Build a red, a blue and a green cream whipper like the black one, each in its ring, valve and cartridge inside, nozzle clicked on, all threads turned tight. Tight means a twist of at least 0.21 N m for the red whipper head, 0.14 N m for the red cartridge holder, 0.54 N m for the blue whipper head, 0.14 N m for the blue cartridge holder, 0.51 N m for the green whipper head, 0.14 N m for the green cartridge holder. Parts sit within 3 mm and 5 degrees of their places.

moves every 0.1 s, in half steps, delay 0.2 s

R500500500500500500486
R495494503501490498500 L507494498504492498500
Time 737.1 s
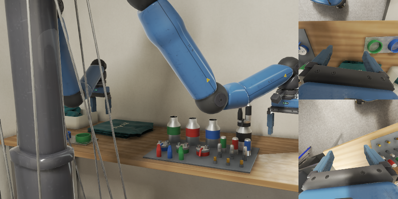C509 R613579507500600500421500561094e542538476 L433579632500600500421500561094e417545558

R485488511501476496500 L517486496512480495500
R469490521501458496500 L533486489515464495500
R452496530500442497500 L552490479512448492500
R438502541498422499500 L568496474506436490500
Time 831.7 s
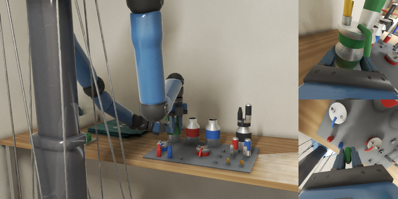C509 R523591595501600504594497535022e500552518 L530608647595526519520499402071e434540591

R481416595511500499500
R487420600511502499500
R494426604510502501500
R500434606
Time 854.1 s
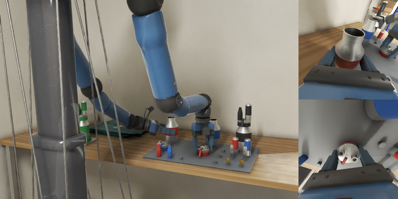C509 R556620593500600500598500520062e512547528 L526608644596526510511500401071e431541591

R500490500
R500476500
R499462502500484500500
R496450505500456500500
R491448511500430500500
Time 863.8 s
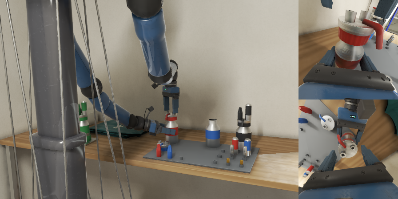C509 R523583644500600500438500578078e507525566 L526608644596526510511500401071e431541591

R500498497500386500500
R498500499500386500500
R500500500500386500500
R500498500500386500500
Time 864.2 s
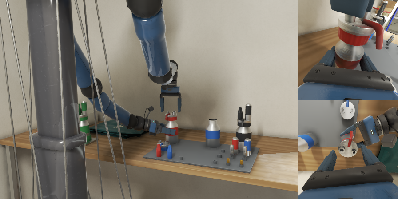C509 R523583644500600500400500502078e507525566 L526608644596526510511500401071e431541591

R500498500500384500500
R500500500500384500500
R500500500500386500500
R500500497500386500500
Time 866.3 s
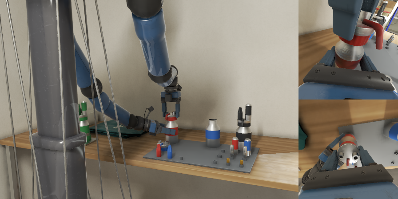C509 R523589644500600500591500460062e507524566 L526608644596526510511500401071e431541591

R500498497501564498500
R498498496501604498500
R498498496501616498500
R498500499500618500500
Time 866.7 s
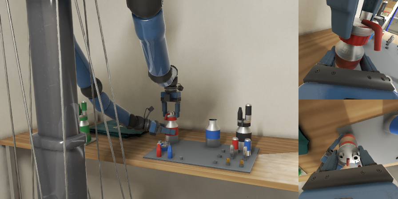C509 R523589644500600500574500433062e507525565 L526608644596526510510500401071e431541591

R498500499500618500500
R498500499498618499500
R498498499498620499500
R498498499500620500500
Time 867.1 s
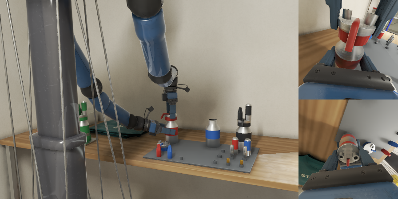C509 R523590644500600500494500400062e507525566 L526608644596525510511500401071e431541591

R498498499500618500500
R498498499500618500500
R498498499500620500500
R500498500500618500500
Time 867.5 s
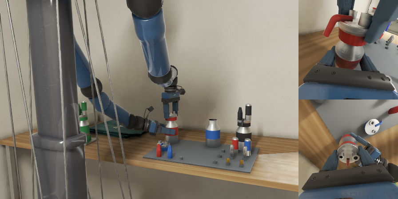C509 R523590644500600500418500443062e507525565 L526608644596526510511500401071e431541591

R500498500500618500500
R500498500500618500500
R498498499500620500500
R498498499500620500500
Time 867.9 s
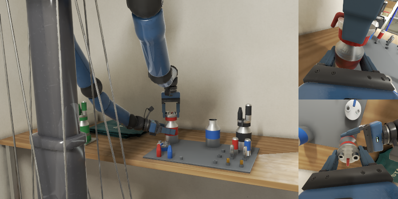C509 R523590644500600500408500539062e507525565 L526608644596526510511500401071e431541591

R498498499500618500500
R500498500499618502500
R501498498499618502500
R500498497500618500500
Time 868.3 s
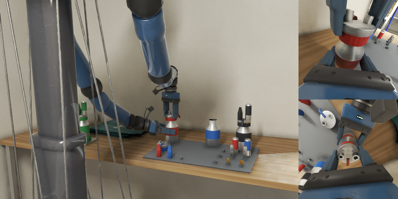C509 R523590644500600500463500593062e507525565 L526608644596526510511500401071e431541591

R500498497500620500500
R500498497500618500500
R501498498499618502500
R498498499499620502500
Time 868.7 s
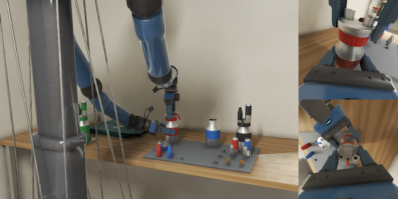C509 R523590644500600501559499581062e507525565 L526608644596526510510501401071e431541591

R498498499498620499500
R498498499498600499500
R500498497500554500500
hold
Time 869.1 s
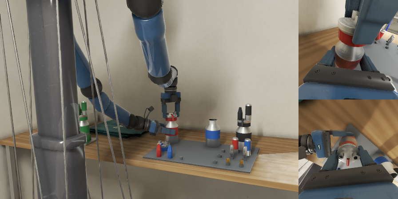C509 R523590644500600500600500510062e507525565 L526608644596526510511500401071e431541591

hold
R500498497500500500516
hold
hold
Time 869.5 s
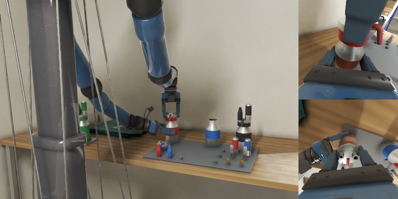C509 R523590644500600501600500502062e507525565 L526608644596526510510501401071e431541591

hold
R500498500500496500500
R500488500500472500500
R500476500500440500500
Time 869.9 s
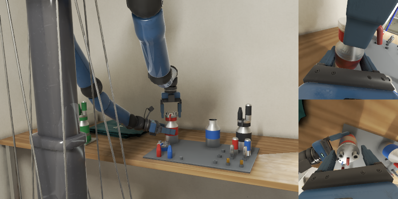C509 R523590644500600501600500503078e507526565 L526608644596526510511500401071e431541591

R500470500500424500500
R500470500500418500500
R500480500498410499500
R500494500498398499500
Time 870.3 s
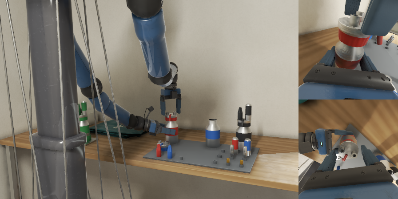C509 R523583644500600501580499560078e507526565 L526608644596526510511500401071e431541591

R498500499499392502500
R498500499499390502500
R500498500500390500500
R500498500500390500500
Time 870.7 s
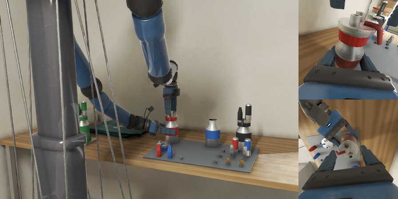C509 R523583644500600500521500598078e507525565 L526608644596526510511500401071e431541591

R500500500500392500500
R500500500500390500500
R500500500500390500500
R500498500500390500500
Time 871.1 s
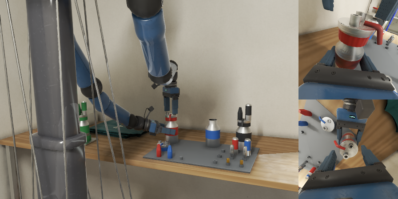C509 R523583644500600500442500581078e507525565 L526608644596526510511500401071e431541591

R500498500500390500500
R500500500500390500500
R498500499500392500500
R498500499500390500500
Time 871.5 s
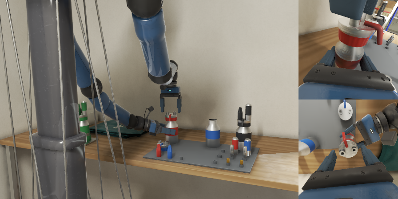C509 R523583644500600500401500512078e507525566 L526608644596526510511500401071e431541591

R501500498500390500500
R501500498500390500500
R500498500500390500500
R500498500500390500500
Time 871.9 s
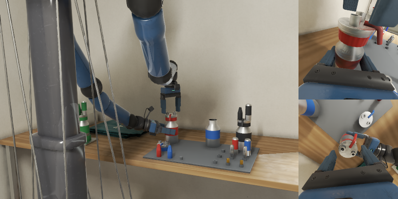C509 R523583644500600500425500434078e507525565 L526608644596526510511500401071e431541591

R500498500500390500500
R500500500500392500500
R500500500500392500500
R500500500500390500500
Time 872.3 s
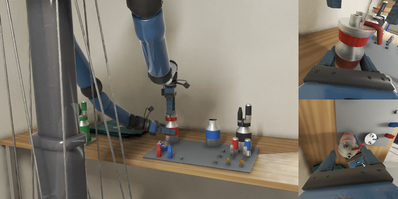C509 R523583644500600500498500400078e507525565 L526608644596526510511500401071e431541591

R500510500500398500500
R498524499500408500500
R498530499500414500500
R500528500500418500500
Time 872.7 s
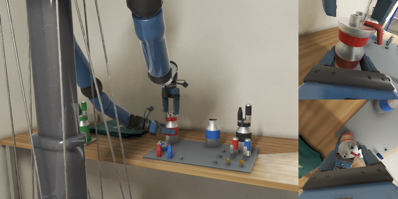C509 R523587644500600500574500433078e507525565 L526608644596526510511500401071e431541591

R500518500500444500500
R500506500500478500500
hold
hold
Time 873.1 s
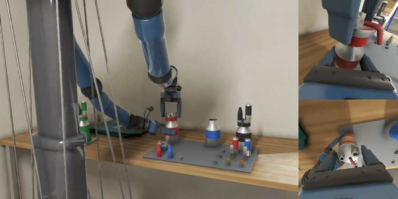C509 R523590644500600500592499460078e507525566 L526608644596526510511500401071e431541591

R500500500502500501474
hold
hold
hold
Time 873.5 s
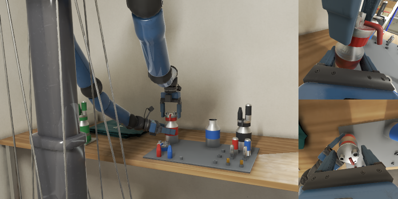C509 R523590644500600500592500461078e507525565 L526608644596526510511500401071e431541591

hold
R498498499
R498498499500504500500
R500498500500540500500
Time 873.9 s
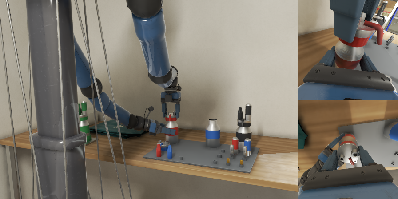C509 R523590644500600500592500461062e507525565 L526608644596526510511500401071e431541591

R500498500500588500500
R500498500500612500500
R501498498500618500500
R501498498500618500500
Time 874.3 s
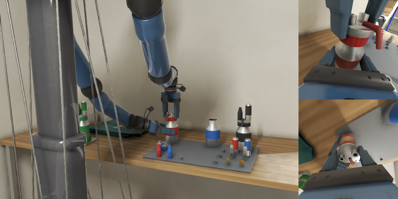C509 R523590644500600500558500418062e507525565 L526608644596526510511500401071e431541591

R500498497500618500500
R498498499498618499500
R500500500498620499500
R501498498498620499500
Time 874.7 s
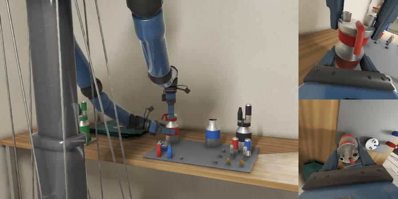C509 R523590644500600500473500404062e507525565 L526608644596526510511500401071e431541591

R500498497500618500500
R500498497498618499500
R500498497498618499500
R500498497498618499500
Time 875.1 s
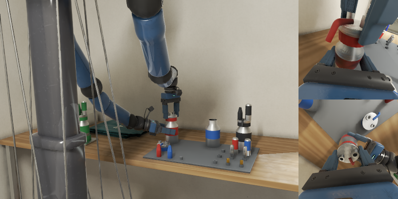C509 R523590644500600500408500462062e507525566 L526608644596526510510500401071e431541591

R500498497498620499500
R500498497498618499500
R500498497500618500500
R500498497500618500500
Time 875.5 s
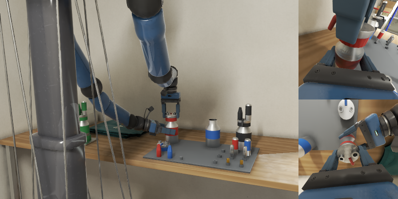C509 R523591644500600500413500548062e507525566 L526608644596526510510500401071e431541591

R498498499497620500500
R498498499497618500500
R498498499500618500500
R498498499500618500500
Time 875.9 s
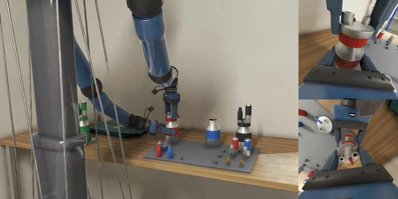C509 R523591644500600500484500599062e508524566 L526608644596526510510500401071e431541591

R498498499499620502500
R498498499499620502500
R498498499500618500500
R498498499500618500500
